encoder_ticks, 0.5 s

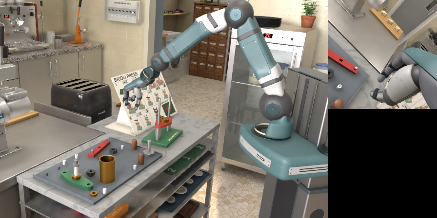R joints 41 23 108 12 0, 504 -364 195, 0 0 -100, 76 -65 0, 8, tips 15 30 124, 15 63 125, 7 44 74. Torso joints 708. Base. Camera 754 991 670, -26 -91 -33, -96 26 6
2513,2314,3275,2183,2046,8,15,30,124,15,63,125,7,44,74,708,0,0,2048

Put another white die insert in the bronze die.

2462,2469,3249,2054,2051,8,15,30,124,15,63,125,6,44,74,708,0,0,2048
